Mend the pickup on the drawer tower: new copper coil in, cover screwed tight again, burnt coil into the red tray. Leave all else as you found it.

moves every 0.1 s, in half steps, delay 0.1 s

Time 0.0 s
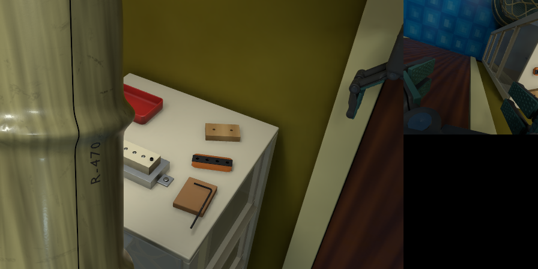C540 R577594378499600500411500546112e478500322

hold
R498500501
R495504503
R488512508498496501500e506498498
R480520516495494503500e512498497
R471526522493492505500e515498494
R464532525493490505500e515498494
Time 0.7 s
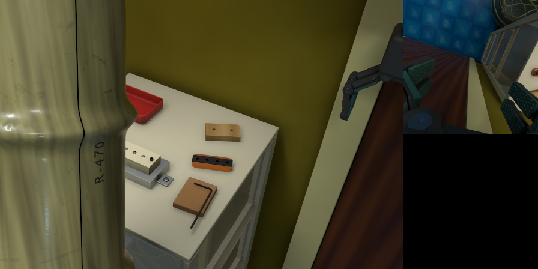C540 R574598380498600497410499544112e480500321

R454536529493488505500e519496492
R443540534492486506500e523496491
R437542539492484506500e526496492
R426542541495480506500e529496490
R419540541495478506500e531494486
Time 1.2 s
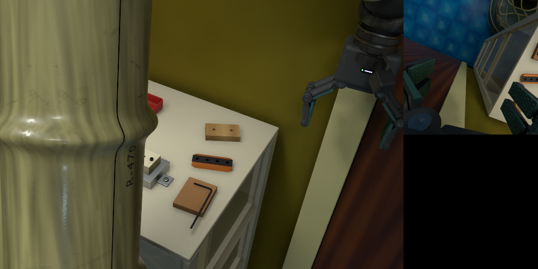C540 R560608389495599489405498531112e485499319

R411536539493476505500e533496485
R403532539495476503500e536496482
R396526540498474504500e536494482
R394518536499472503500e538494481
R389512532502472503500e540496480
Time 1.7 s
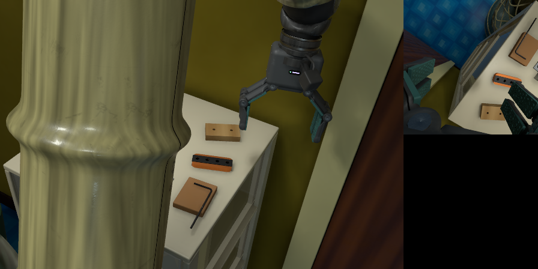C540 R534617400495598483400497508112e494498316

R387504526502472503500e539496478
R385496520504474502500e539496478
R384492514507474503500e537498477
R388488506507474503500e536498475
R393480500508476504500e536498475
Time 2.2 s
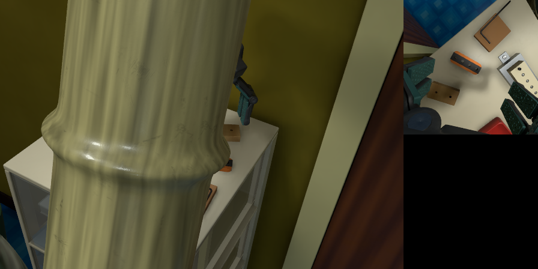C540 R504617406499599486402497483112e502498310

R398476497509478503500e535498476
R406474494509480503500e531498479
R417474492508482502500e531500481
R427474492508484502500e528500484
R437476490508486502500e524500486
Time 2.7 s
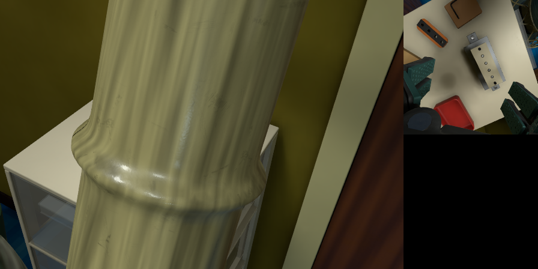C540 R479610404501600494407499464112e508497305

R449478489507488503500e520500486
R460482491507490503500e517502489
R472488495506494501500e514502493
R482492495503496501500
R492496498
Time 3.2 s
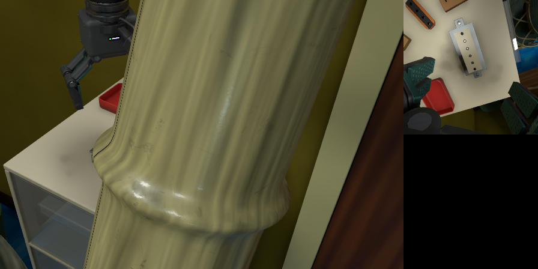C540 R468606402501600500411501455112e512497302

hold
hold
R500506500499518503460e516506506
R499510498500540500460e527510511
R502516499500564500460e499502506
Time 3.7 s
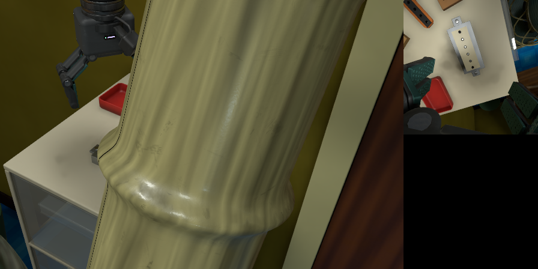C540 R467606402500600500409500460112e513497303

R502518499498582501460e452486494
R499520498498594501460e412478485
R499522498500598500460e397480484
R503524498500602500467e416488490
R503522498500604500500e454496500
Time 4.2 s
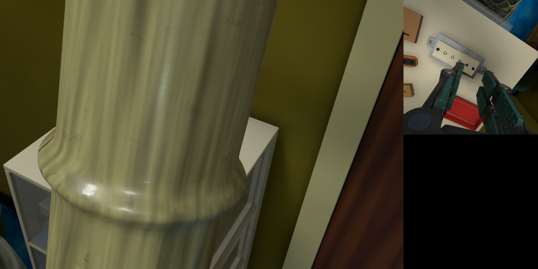C540 R467612402499600500409500542016e495494301

R504524499500604500500e478500507
R502524499500602500500e485502510
R501524497500602500500e484502509
R501522497500602500500e484502509
R502522499500602500500e485502510
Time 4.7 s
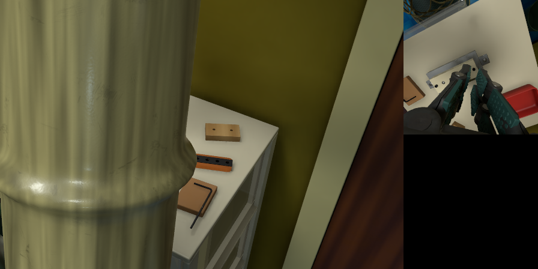C540 R468618401500600500483500599013e490494303

R502522499498598501500e485502510
R502520499498582501500e487502509
R502514499500560500500e491502504
R502506499500532500500e494500502
R500502500500512500500
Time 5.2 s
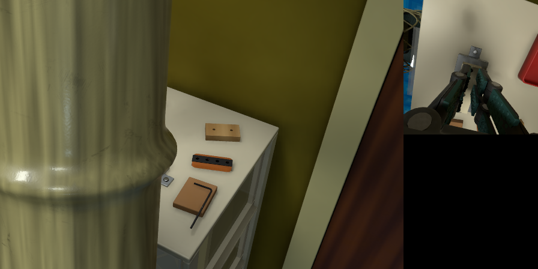C540 R468623401499600500553501584013e487495305

hold
hold
hold
R501502497
R500506493502498499500e506500498
R500508493e509500499
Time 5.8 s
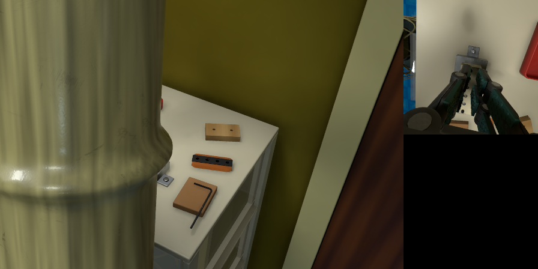C540 R469624401499600500555500583013e487495305

R501510494e512502504
R501510497e517504508
R500510500e522504511
R500510500e522504511
R500510500e514504510
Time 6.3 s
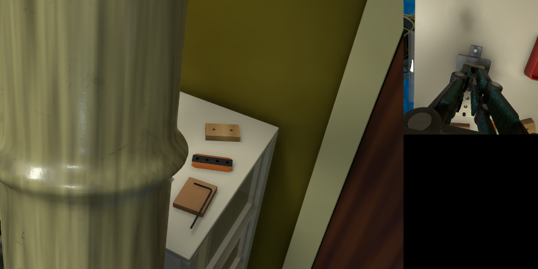C540 R469626400500600500555500584013e491495307

R498508501e503504508
R498508501e499502506
R500510500e499502506
R500500500
hold
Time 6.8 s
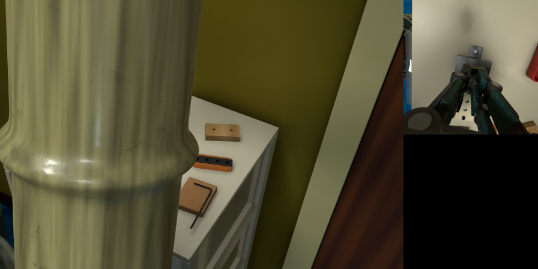C540 R469628400500600500555500584013e491496308

hold
hold
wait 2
R500500500499500498500
R500502500499500498487
hold
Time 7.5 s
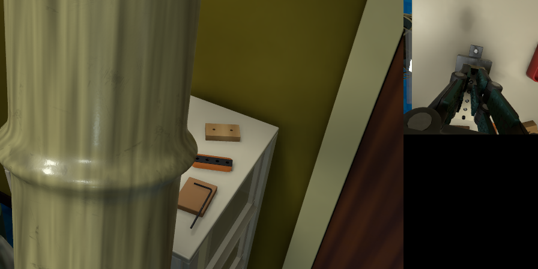C540 R469628400501600500555500584013e491496308

hold
hold
R500500500500492500500
R503502505500452500500
R504502509500408500500e600520529
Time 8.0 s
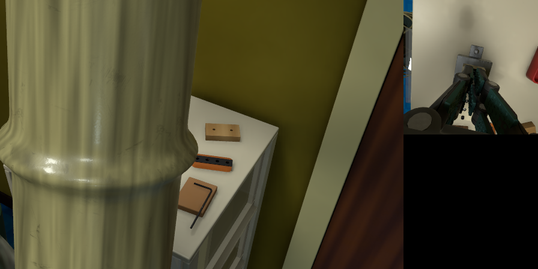C540 R469628400501600500542500591006e495496309

R502502513498386501500e625530538
R500504514498382501500e624540543
R495504513500382500500e615546545
R492504513500380500500e609552546
R488504511498380501500e600558548
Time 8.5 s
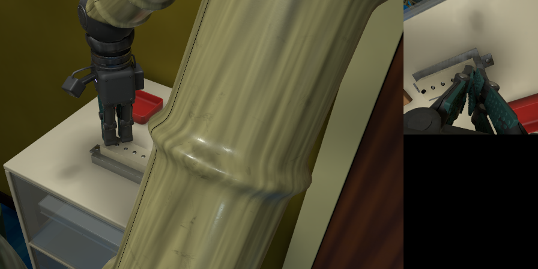C540 R469627404501600500441501581005e525506319

R486504507498382501500e593562548
R485506506499382503500e587564545
R484506501499380503500e579566545
R482506498499380503500e574568544
R484506494499382503500e565568542
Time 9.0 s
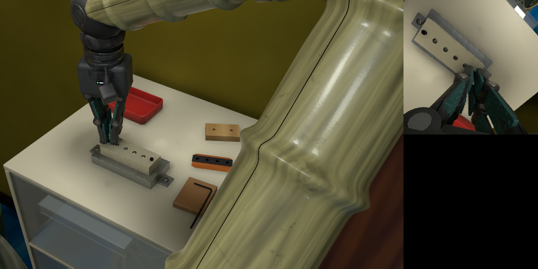C540 R465627406501600500401501484005e546522331

R484506491499382503500e562570540
R485506489498380501500e556570539
R488506486497382502500e551570535
R491506484497384502500e549568532
R493506483498382504500e548570530
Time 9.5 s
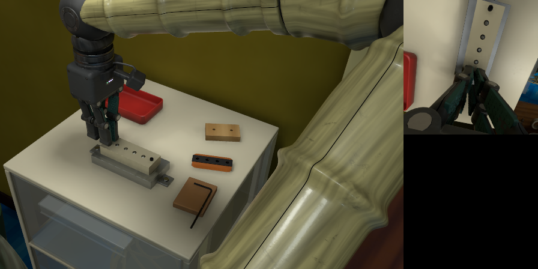C540 R462627403502600500468501405005e559539340

R498506482498382504500e545570527
R500506483497384502500e541568525
R503506483497386502500e537566523
R504506485497386502500e535566520
R508506487497388502500e532566519
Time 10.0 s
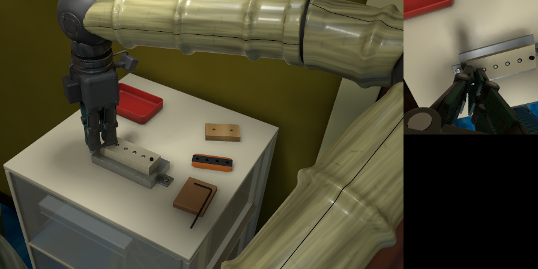C540 R463627399501600501567500426005e569555345

R509506489497388502500e531566517
R510506493497390502500e529564517
R507506495498420501500e519548514
R502506496498462501500
hold
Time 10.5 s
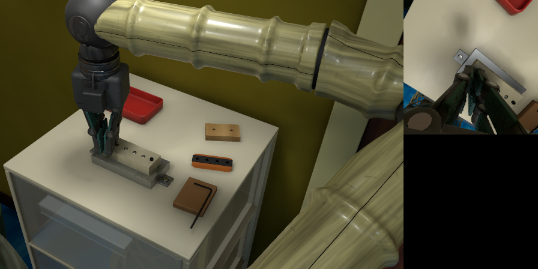C540 R466627398500600501600500493005e575567348

hold
R496506498497500499510
R496504498497506499507
R492504498498542501500
R489502502498584501500e482460491
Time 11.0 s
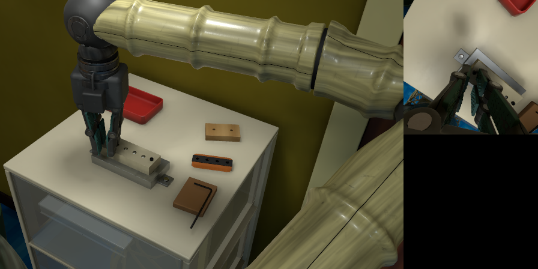C540 R465627398500600500598500482013e574565348

R486504505500606500500e476452490
R486502507500610500500e472446488
R490502510500612500500e470442484
R491502511500612500500e467442484
R495502513500614500500e466444482
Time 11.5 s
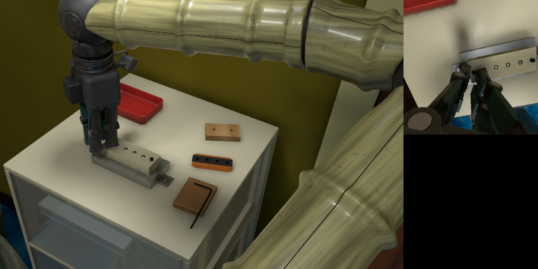C540 R462627400501600500536500407013e566550344

R500502514500616500500e465442478
R506502515500616500500e463440474
R506502515500618500500e461440471
R509502513500618500500e460440469
R512502511502616499500e457440466
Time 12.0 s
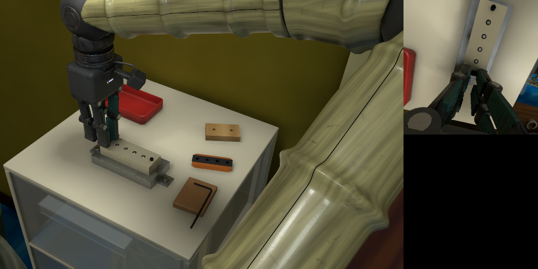C540 R463627404500600499435500424013e556534338

R513502508502618499500e454438464
R513502505500618500500e448438460
R516502501500618500500e442436457
R515500497502616499500e436436456
R515500494502618499500e430436454
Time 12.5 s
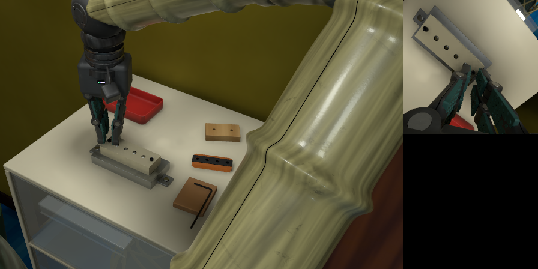C540 R466627406500600499403501523013e541518327

R514500493502618499500e422438454
R512500489500618500500e413442455
R508500487500616500500e406446455
R504500485502616499500e396450455
R503500486502616499500e389454458
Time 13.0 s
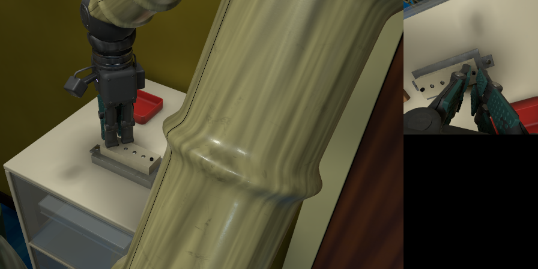C540 R469627403500600499476501597013e517503315

R500500486502616499500e382460462
R495500486502616499487e377468465
R496500491500584500500e407482477
R498500497500538500500e456494489
R500502500500510500500
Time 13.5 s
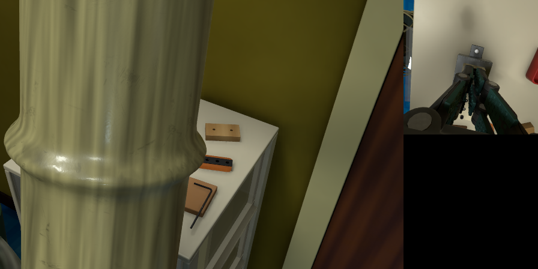C540 R469628400500600500555500584005e493496308

R500502500500500500500
R502502503500468500500
R504502509500420500500e585516524
R503502515500390500500e620528537
R501502516500382500500e626538542
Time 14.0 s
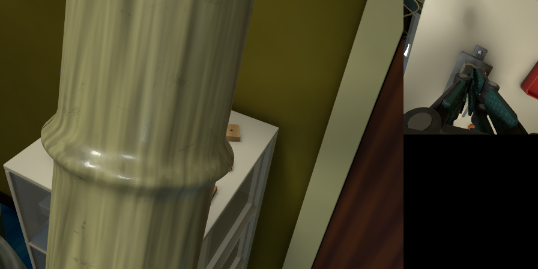C540 R469628401501600500522500598005e500497310

R496502515500380500500e620548544
R493504515498380501500e614554546
R491504511499382503500e605558547
R488504511499380503500e598560547
R486504507499380503500e589564548
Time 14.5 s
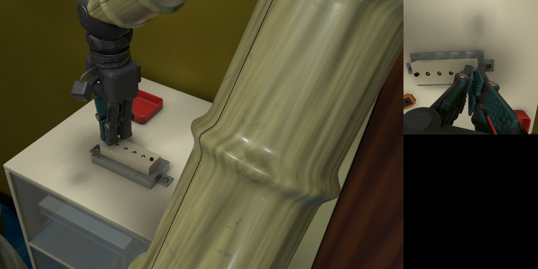C540 R468627405501600500417501556005e534512323

R483504504499380503500e582568546
R483504500499382503500e574568544
R483504497501380502500e568570543
R484506494499382503500e563570542
R486506490499380503500e559570540
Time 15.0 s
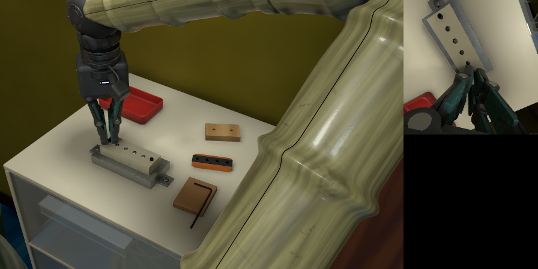C540 R464627405502600500412501452005e551528335

R487506487498380504500e554570536
R490506485498380504500e551570533
R494506485498382504500e548572530
R496506483499384503500e545570527
R499506484499384503500e542570527
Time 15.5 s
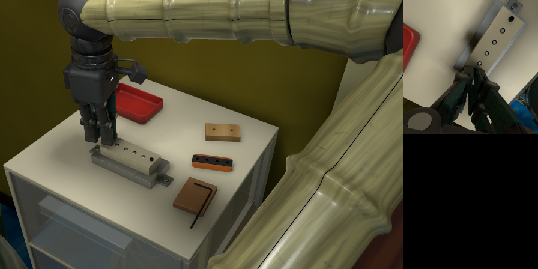C540 R462627402501600500491500400005e561542341

R501506484497384502500e540568523
R505506487497386502500e536568521
R508506487497386502500e535570520
R509506489497388502500e534568518
R510506493497390502500e530564516
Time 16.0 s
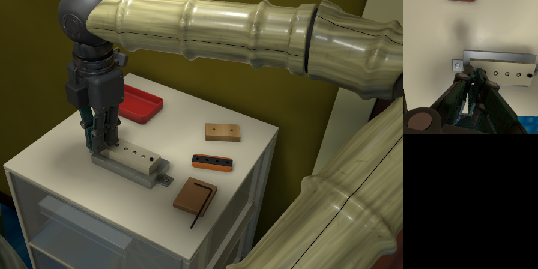C540 R464627399501600501587499451005e572561347

R509506496497404502500e525556515
R505506497498442501500e514538510
R499506498498480501500
hold
hold
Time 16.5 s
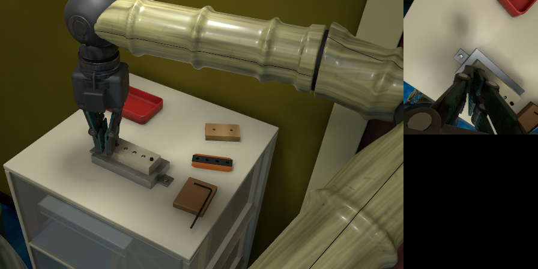C540 R466627398501600501600499493005e575568349

R497506499498498501510
R497504499498506501507
R494504499498542501500
R491502504500582500500e484460491
R487502506500604500500e478452489
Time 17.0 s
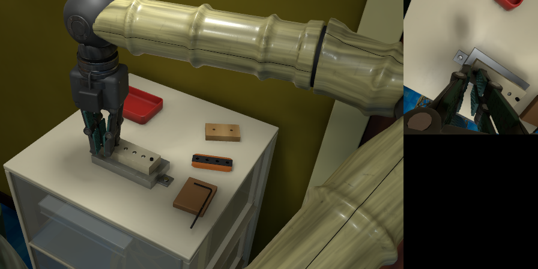C540 R465627398500600500596500473013e574566348

R490502510500612500500e474446486
R492502510500612500500e473444485
R493502512500612500500e472444483
R497502514500612500500e469444480
R501502516500616500500e467442477
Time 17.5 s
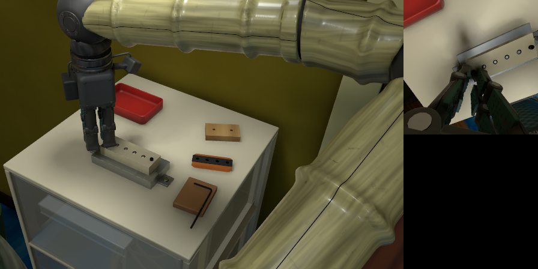C540 R462627401501600500517499401013e565548344

R504502517500618500500e466442475
R509502516502618499500e464442472
R509502513502616499500e461440468
R512502511500618500500e459440465
R516500509500618500500e455438463
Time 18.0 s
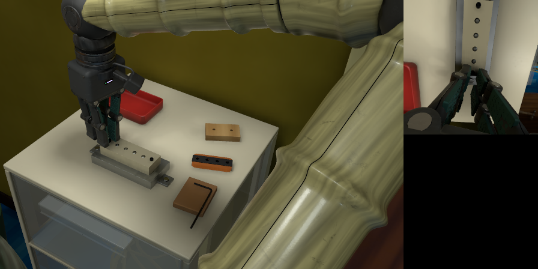C540 R463627405500600499420500440013e554532336

R516500506502616499500e451438461
R516500501502616499500e446438460
R514500500502618499500e439436457
R514500495502618499500e431438455
R514500493500618500500e424438453
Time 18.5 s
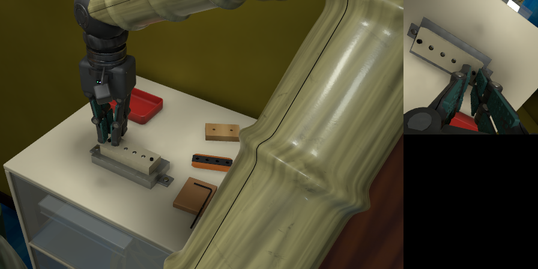C540 R467627406501600500406501533013e542518328

R512498489500618500500e415440454
R508498487502618499500e406444455
R504500488502616499500e399448455
R503500486502616499500e390454459
R500500486500616500500e384460461
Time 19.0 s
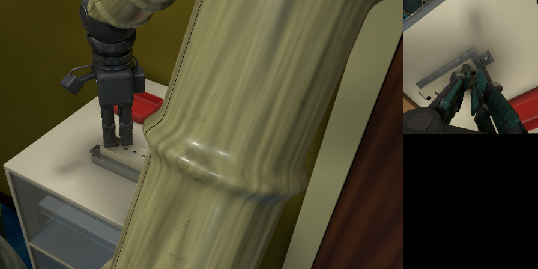C540 R470627402500600500497500600013e513501314

R495500486500616500487e379468464
R496500491500586500500e408480476
R497500495502540499500e456492489
hold
R501500502
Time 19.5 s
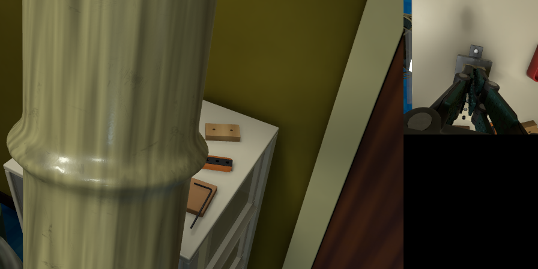C540 R469628400500600500555500583005e494496308

R503500505500468500500
R505500511500422500500
R505500514498392501500e617530536
R501502516498382501500e628540541
R499502516500380500500e621548543
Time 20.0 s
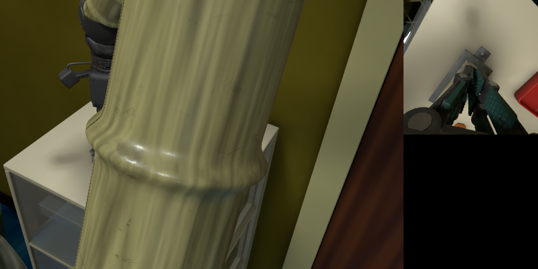C540 R469627402501600499490501599005e514501315

R495502513501380502500e613554544
R492502513499378503500e605558547
R488504511499380503500e596562548
R486504507501380502500e588566547
R485504503501380502500e579568545
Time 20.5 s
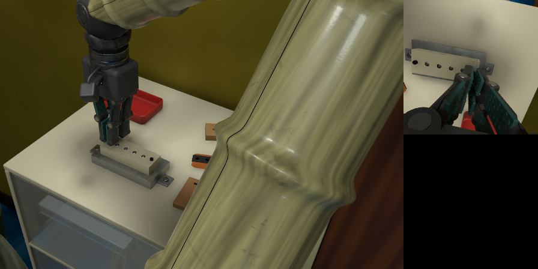C540 R467627405501600500407501536005e539516326

R484504501499380503500e572568545
R484504499498382501500e564568544
R485504493498380501500e560570541
R486504490499380503500e556570536
R489504488499382503500e553568534
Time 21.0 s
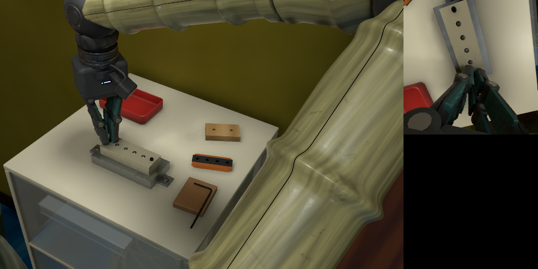C540 R463627405501600500425501434005e555533337

R491504487499382503500e550570534
R494504485497382502500e546570532
R497504485497382502500e544570528
R500506483498382501500e540568523
R504506485499386503500e538566520
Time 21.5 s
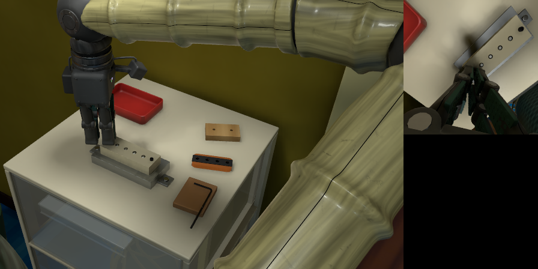C540 R462627401501600501523500403005e566549344

R505506487497386502500e535564520
R508506487497386502500e534568521
R510506490497386502500e531566517
R512506492497390502500e529564517
R509506496498404501500e522556514
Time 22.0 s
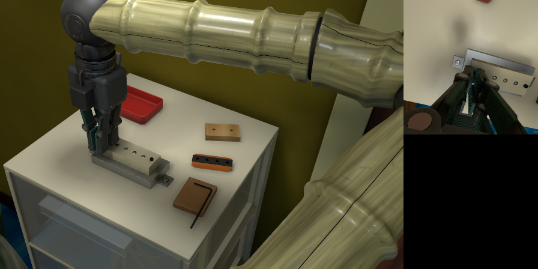C540 R465627398501600500595500470005e574565348

R505506497498444501500e511534509
hold
hold
hold
R499504498498498501510
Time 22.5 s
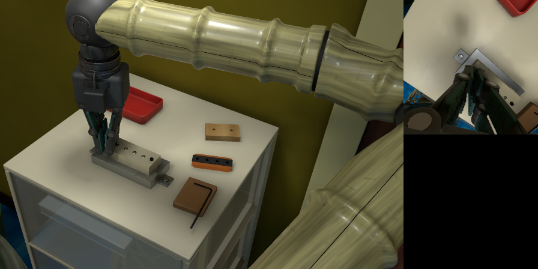C540 R466627398500600501600500494005e575568349

R497504499498506501507
R494504502497544499500e492482498
R488502503500582500500e483462492
R486500505500604500500e478450489
R489500505500612500500e474446486
